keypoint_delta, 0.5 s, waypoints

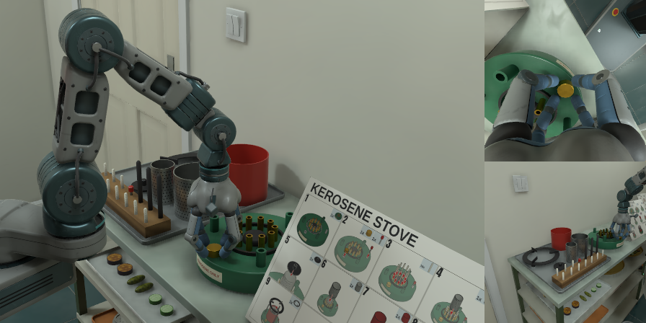R -48 672 1108, 0 100 0, -70 0 71, 40, tips 0 -29 157, 29 0 157, 0 29 157, -29 0 157. Camera 752, 1 40 92, 100 -2 0

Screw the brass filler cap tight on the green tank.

R500500499519501524480501477t500500500i500500500m500500500r500500500
